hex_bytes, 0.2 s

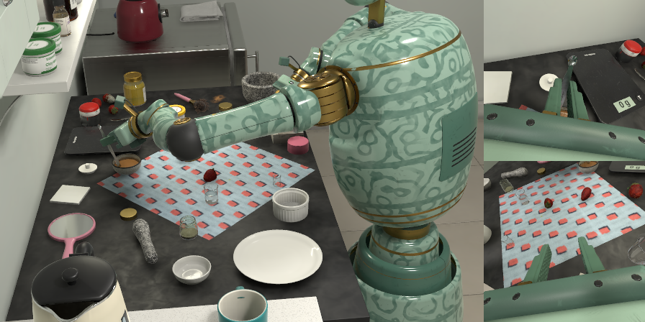R 49 911 1858, -69 56 -46, -56 0 83, 44. L -396 921 1755, -77 50 39, 46 0 89, 11. Base. Camera 1016, -2 49 87, 100 3 0

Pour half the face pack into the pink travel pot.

800800800800800800991800800800800800800F0A800800800
